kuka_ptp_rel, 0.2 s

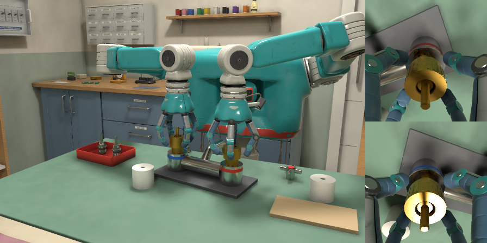R joints 94 38 -72 91 -83 92 -157, 475 -86 92, 0 0 -100, 65 76 -1, 54, tips 0 -34 123, 34 0 123, 0 34 123, -34 0 123. L joints 109 34 -95 78 -68 78 159, 515 69 92, 0 1 -100, -14 99 1, 54, tips 0 34 123, 35 0 123, 0 -34 123, -34 0 123. Torso joints 342. Base. Camera 1262 230 338, -91 -35 -23, -36 93 0

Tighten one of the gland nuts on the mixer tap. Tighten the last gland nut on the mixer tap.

R: PTP_REL {A1 -0.06, A2 -0.14, A3 0.03, A4 -0.06, A5 -0.04, A6 0.02, A7 -1.22}
R: GRIP(42.9)
R: SET_thumb({thumb_x 0.0, thumb_y 7.5, thumb_z 0.8})
R: SET_index({index_x -6.5, index_y 0.0, index_z -0.2})
R: SET_middle({middle_x 0.0, middle_y -7.4, middle_z -0.2})
R: SET_ring({ring_x 7.5, ring_y 0.0, ring_z -0.2})
L: PTP_REL {A1 0.09, A2 -0.10, A3 -0.11, A4 -0.19, A5 0.20, A6 0.02, A7 1.14}
L: GRIP(42.1)
L: SET_thumb({thumb_x 0.0, thumb_y -8.5, thumb_z -0.1})
L: SET_index({index_x -8.9, index_y 0.0, index_z -0.1})
L: SET_middle({middle_x 0.0, middle_y 7.9, middle_z -0.1})
L: SET_ring({ring_x 7.1, ring_y 0.0, ring_z 1.1})
